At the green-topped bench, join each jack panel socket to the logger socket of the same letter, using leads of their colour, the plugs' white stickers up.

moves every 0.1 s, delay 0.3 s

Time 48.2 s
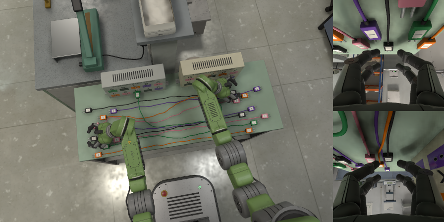C576 R585776351572568516478500598037t518474647i518526647m482526646r482474646e564729267 L414776291427568492511500401036t518526647i518474647m482474646r482526647e478740221

hold
R500500499
Rt500503500i500497500m500497500r500502500 Lt500497500i500503500m500503500r500496500
Rt500505500i500495500m500495500r500505500 Lt500495500i500505500m500505500r500494500
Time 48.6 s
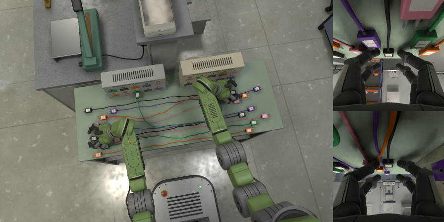C576 R586780351571568516478500597036t518474647i518526647m482526646r482474646e564730267 L414780291427568492511500401036t518526647i518474647m482474646r482526647e478741221

Lt500495500
Rt500505500i500495500m500495500r500504500 Lt500495500i500505500m500505500r500494500
Rt500505500i500495500m500495500r500504500 Lt500495500i500505500m500505500r500494500
Rt500505500i500495500m500495500r500504500 Lt500495500i500505500m500505500r500494500
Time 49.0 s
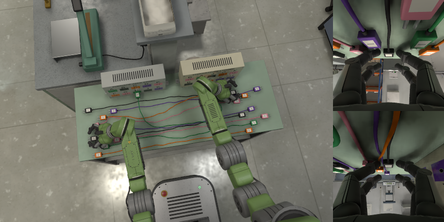C576 R586780351571568516478500597030t518477647i518523647m482523646r482476646e564730267 L414780291427568492511500401031t518523647i518476647m482477646r482522647e478741221

Rt500505500i500499500m500495500r500504500 Lt500495500i500505500m500505500r500494500
Rt500506500i500501500m500495500r500504500 Lt500499500i500501500m500505500r500494500
Rt500507499m500495500r500504500 Lm500505500r500494499
Rt500507499i500499499m500495500r500504500 Lm500505500r500494499
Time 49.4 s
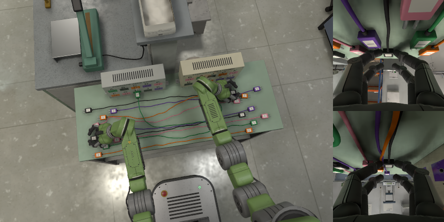C576 R586780351571568516478500597023t518481647i518520647m482517647r482481646e564730267 L414780291427568492511500401022t518517647i518480647m482483646r482516647e478741221

Rt500507499m500495500r500504500 Lm500505500r500494500
Rt501507499i500498499m500495500r500504500 Lm500505500
Rt501502499i500498499m500495500r500505500 Lm500505500r500496500
Ri500498500m500495500r500505500 Lm500505500
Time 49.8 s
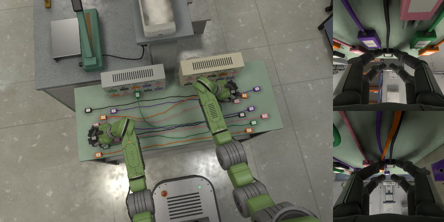C576 R586780351571568516478500597022t518485647i518523647m482512647r482485646e564730267 L414780291427568492511500401022t518517647i518480647m482487647r482510646e478741221

Ri500499500m500495500r500505500 Lt500494498i500508498m500506497r500493497
Rt500501499m500495500r500505500 Lt500485494i500521492m500519490r500480489
Rm500494500r500505500 Lt500477489i500533484m500529481r500469480
Rr500506499 Lt500476488i500536481m500532479r500467477
